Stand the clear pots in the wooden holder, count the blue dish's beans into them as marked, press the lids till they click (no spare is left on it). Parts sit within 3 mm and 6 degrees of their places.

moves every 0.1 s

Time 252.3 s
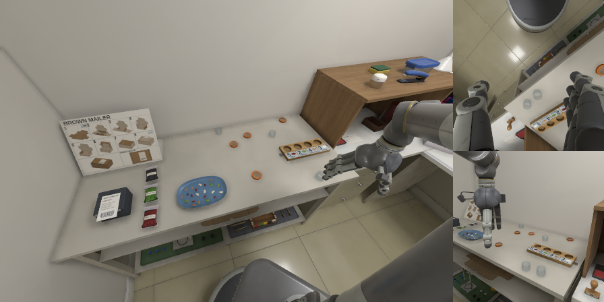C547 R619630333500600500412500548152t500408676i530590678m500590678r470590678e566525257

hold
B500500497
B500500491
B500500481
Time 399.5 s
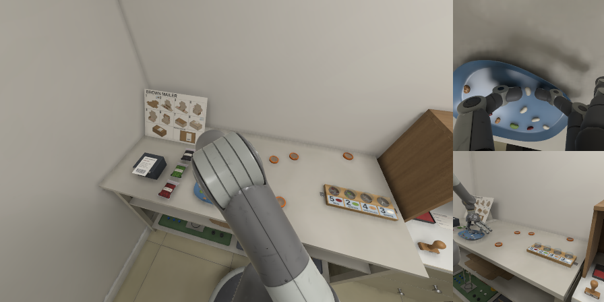C547 R492686365510599502597490521021t500477658i530624657m500521660r470625657e500554289

R501501500t500504500m500495500
Rt500505500
R500502500m500495500
R500502500t500503501m500495500
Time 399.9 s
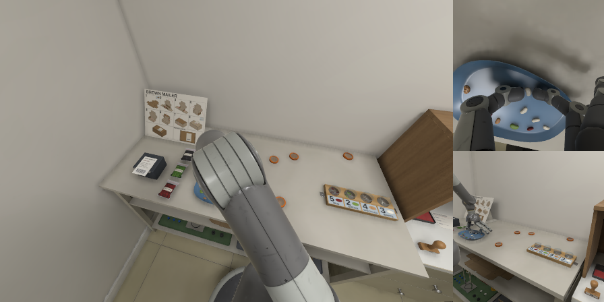C547 R492686366510599502597490521012t500481657i530624657m500516660r470625657e500554290

Rt500503501m500495500
Rm500495500
R501499500t500503500m500495499
R501496500t500504500m500495500
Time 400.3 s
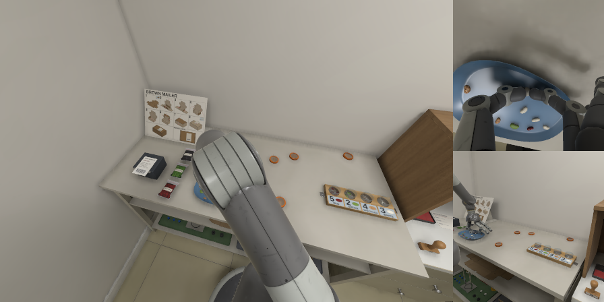C547 R492686365510599502597490521004t500484658i530624657m500511660r470625657e500554289

R501491500t500499500m500498500
R500486500t500501499i500498502m500497498r500498502
R500483499t500502498i500493506m500495496r500493506
R500483499
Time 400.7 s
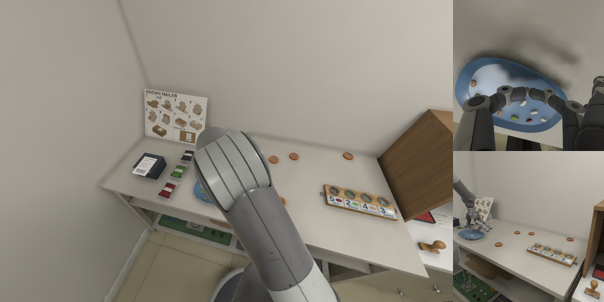C547 R492680365510599502597490521004t500484658i530621660m500510660r470621660e501551287

R500489500t500504498i500492506m500494497r500492506
Ri500492506r500492506
Ri500492506r500492506
Ri500492505r500492505
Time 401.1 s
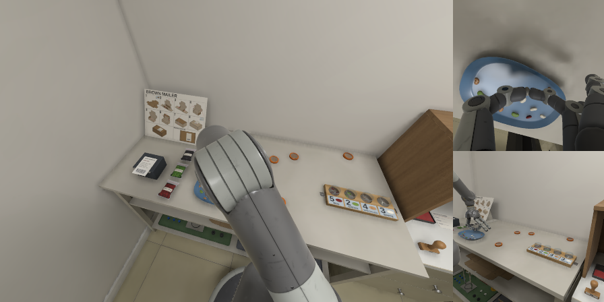C547 R492678365510599502597489521003t500484658i530611667m500510661r470612667e502550286

R501498500i500492505r500493505
R501490500i500493504r500494504
R502480500500499500500i500493504r500495503
R511472497500496500500r500498501
